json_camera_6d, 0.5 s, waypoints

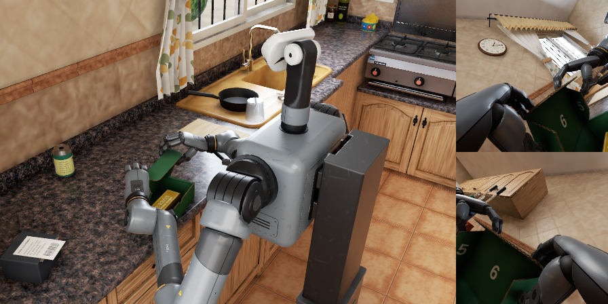R -199 17 1561, -82 56 11, -51 -65 -56, 42, tips 16 18 124, 26 77 125, 6 75 124, -15 71 121. L -267 94 1420, -24 12 96, 8 99 -11, 50, tips 18 -13 123, 27 -79 125, 6 -80 125, -15 -79 121. Base. Camera 1866, 4 -86 -50
{"right": {"position": [-0.199, 0.017, 1.561], "rotation": [0.245, 0.519, -0.819, -0.512, -0.648, -0.564], "gripper": 0.042, "thumb": [0.016, 0.018, 0.124], "index": [0.026, 0.077, 0.125], "middle": [0.006, 0.075, 0.124], "ring": [-0.015, 0.071, 0.121]}, "left": {"position": [-0.267, 0.094, 1.420], "rotation": [0.968, -0.048, 0.244, 0.076, 0.992, -0.105], "gripper": 0.050, "thumb": [0.018, -0.013, 0.123], "index": [0.027, -0.079, 0.125], "middle": [0.006, -0.080, 0.125], "ring": [-0.015, -0.079, 0.121]}, "base": [0.000, 0.000, 0.000]}

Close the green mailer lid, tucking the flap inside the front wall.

{"right": {"position": [-0.197, 0.028, 1.563], "rotation": [0.257, 0.577, -0.775, -0.446, -0.641, -0.625], "gripper": 0.041, "thumb": [0.016, 0.018, 0.124], "index": [0.026, 0.075, 0.125], "middle": [0.006, 0.075, 0.124], "ring": [-0.015, 0.071, 0.121]}, "left": {"position": [-0.271, 0.102, 1.426], "rotation": [0.980, 0.064, 0.188, -0.045, 0.993, -0.106], "gripper": 0.049, "thumb": [0.019, -0.013, 0.123], "index": [0.026, -0.080, 0.125], "middle": [0.006, -0.080, 0.125], "ring": [-0.015, -0.080, 0.121]}, "base": [0.000, 0.000, 0.000]}
